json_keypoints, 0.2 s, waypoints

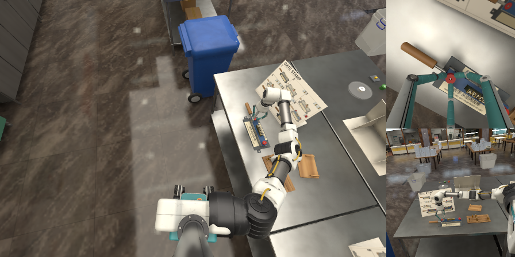R 647 -426 899, 0 0 -100, -95 -32 0, 20, tips 0 -17 198, 14 9 199, -14 9 199. Base. Camera 38 -9 1997, 42 2 -91, 4 -100 -1
{"arm": {"points": [646.8, -426.2, 1018.8, 666.0, -419.7, 898.8, 627.8, -432.5, 898.8], "thumb": [0.0, -16.6, 198.0], "index": [14.0, 8.6, 198.7], "middle": [-14.0, 8.8, 198.8]}, "base": [0.0, 0.0, 0.000]}

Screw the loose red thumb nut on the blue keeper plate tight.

{"arm": {"points": [647.6, -425.7, 1018.9, 660.1, -428.9, 898.9, 634.6, -423.6, 898.9], "thumb": [0.0, 4.0, 190.2], "index": [-14.0, -7.3, 185.7], "middle": [13.6, -9.1, 185.0]}, "base": [0.0, 0.7, 0.000]}
